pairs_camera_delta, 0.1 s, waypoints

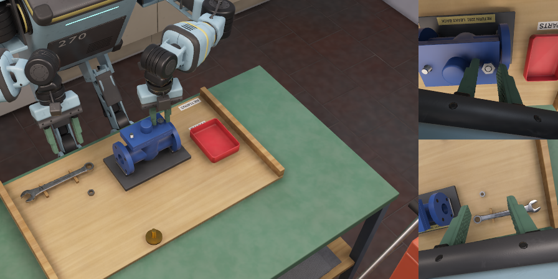R -355 9 1459, 16 86 49, -83 39 -40, 55. L -134 -57 1601, -5 65 76, 94 -22 25, 27. Base. Camera 1341, 5 -65 -75

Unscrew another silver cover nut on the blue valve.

R: position x=+0 y=+0 z=+0 | L: position x=+0 y=+1 z=+1 rotation rx=-0.3 ry=+5.6 rz=+6.4 | base forward=+0 left=+0 turn_left=+0.0
